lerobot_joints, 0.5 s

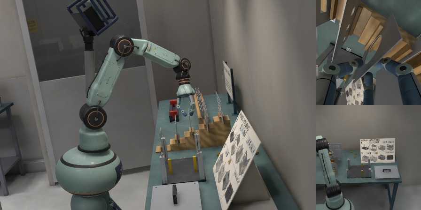R joints -24 19 98 -25 65 37, 450 106 1045, 3 -35 -93, 100 0 4, 23, tips 0 -20 147, 17 10 147, -17 10 147. Torso joints 276. Base. Camera 454 -1988 1636, -7 97 -24, 99 4 -13
{"j1.pos": -23.9, "j2.pos": 18.7, "j3.pos": 97.9, "j4.pos": -25.4, "j5.pos": 65.4, "j6.pos": 36.7, "grip.pos": 16, "thumb_x.pos": 0.0, "thumb_y.pos": -19.6, "thumb_z.pos": 146.8, "index_x.pos": 16.8, "index_y.pos": 10.1, "index_z.pos": 146.7, "middle_x.pos": -16.8, "middle_y.pos": 10.1, "middle_z.pos": 146.7, "t1.pos": 275.6, "forward.pos": 0.0, "left.pos": 0.0, "turn_left.pos": 0.0}

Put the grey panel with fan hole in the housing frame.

{"j1.pos": -23.7, "j2.pos": 18.7, "j3.pos": 98.4, "j4.pos": -25.5, "j5.pos": 64.7, "j6.pos": 36.8, "grip.pos": 9, "thumb_x.pos": 0.0, "thumb_y.pos": -13.6, "thumb_z.pos": 146.8, "index_x.pos": 12.8, "index_y.pos": 7.1, "index_z.pos": 146.7, "middle_x.pos": -12.8, "middle_y.pos": 7.1, "middle_z.pos": 146.7, "t1.pos": 275.7, "forward.pos": -0.1, "left.pos": 0.0, "turn_left.pos": 0.0}
